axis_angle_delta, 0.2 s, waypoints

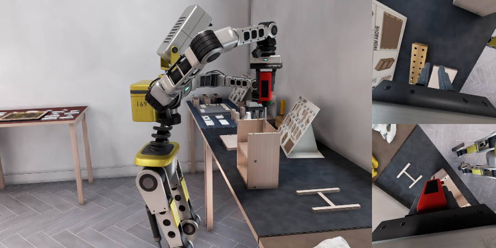R 443 -139 1239, 1 0 -100, -97 23 -1, 42. L 427 355 975, 0 0 -100, -96 -28 0, 22. Base. Camera 380 -1414 1432, -19 95 -25, 98 18 -3

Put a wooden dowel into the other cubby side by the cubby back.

right position: 0.0 0.0 0.2; gripper: 3.2
left position: 0.4 4.4 -2.7; rotation: 0.79 -0.58 0.18 0.2
base: 0.0 0.0 0.0
